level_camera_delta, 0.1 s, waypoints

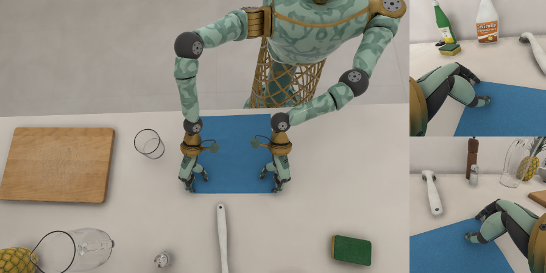R -110 912 140, 38 82 -43, -75 0 -66, 24, tips 13 14 104, 13 65 105, 5 37 63. L 103 911 140, -45 82 -35, -61 0 79, 24, tips 13 -14 104, 13 -65 105, 5 -37 62. Camera 923, -10 95 31, 100 10 0

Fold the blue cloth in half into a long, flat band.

R502503502500500500501t500500500i500500500m500500500 L500505503500500500501t500500500i500500500m500501500
